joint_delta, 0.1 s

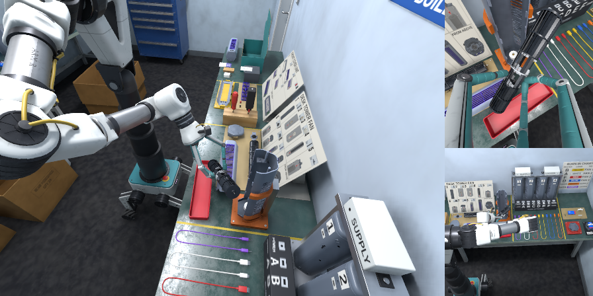R joints 55 69 -104 136 10 -83 -125, 453 -326 171, 52 -29 -80, -77 -56 -30, 31, tips 0 -33 198, 9 15 196, 2 15 192. Torso joints 481. Base. Camera 500 -735 754, -5 67 -74, 99 12 4

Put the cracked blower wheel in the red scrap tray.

R526477542480658506520485t500537489i476475485m513476490 B500500500
